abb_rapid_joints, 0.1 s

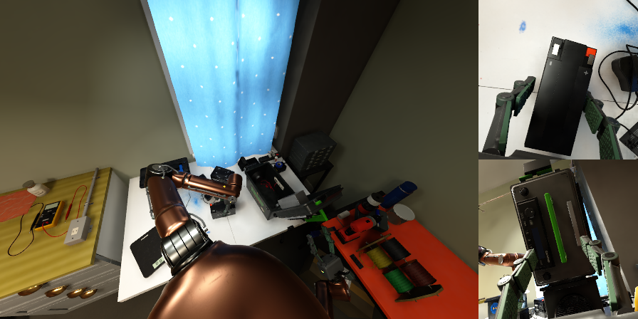R joints 11 9 -27 67 -27 74 -131, 497 3 226, 20 77 60, 97 -25 0, 80. L joints 3 78 -33 129 65 -91 20, 282 468 68, -27 14 -95, 46 89 0, 81. Torso joints 450. Camera 61 60 1010, 44 51 -74, 75 -66 0
T_ROB_R: MoveAbsJ [10.8,8.9,-26.9,67.2,-27.4,73.6,-130.6], vmax, fine, tool0;
T_ROB_R: g_MoveTo 79.6;
T_ROB_L: MoveAbsJ [3.0,77.8,-33.3,129.0,65.1,-90.9,20.0], vmax, fine, tool0;
T_ROB_L: g_MoveTo 81.2;
Set_torso [449.9];

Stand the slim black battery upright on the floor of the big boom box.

T_ROB_L: MoveAbsJ [2.9,77.9,-33.2,129.1,65.1,-90.8,20.0], vmax, fine, tool0;
T_ROB_L: g_MoveTo 43.0;
